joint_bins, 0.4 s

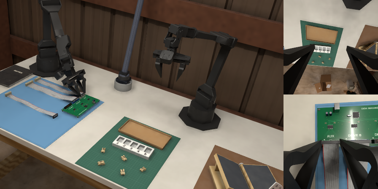R joints 55 4 132 41 24 113, 231 -131 835, 2 50 -87, 100 -5 0, 37. L joints 32 -14 90 -3 104 34, 301 331 1101, 2 4 -100, -4 100 4, 66. Camera 1460 620 1692, -82 -28 -50, -39 92 12

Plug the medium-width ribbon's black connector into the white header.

128 129 128 128 128 129 124 128 128 128 128 128 128 255
